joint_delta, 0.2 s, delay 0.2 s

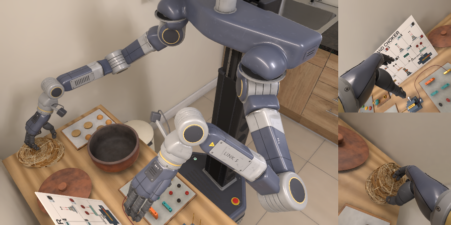R joints 41 56 -60 58 47 -56 -2, 662 -305 861, 0 0 -100, 99 14 0, 62, tips 15 8 124, 24 85 125, 6 85 125, -10 40 66, -21 39 60. L joints 55 70 -56 111 54 -99 35, 492 251 1075, 0 0 -100, -100 0 0, 96, tips 15 12 123, 21 -106 124, 4 -106 125, -13 -107 122, -28 -104 102. Torso joints 593. Base. Camera 635 554 1713, -40 -58 -71, -81 58 -1

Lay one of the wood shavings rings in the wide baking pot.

R497490494482500524492501t500499500i500501500m500500500r501500500l500500500
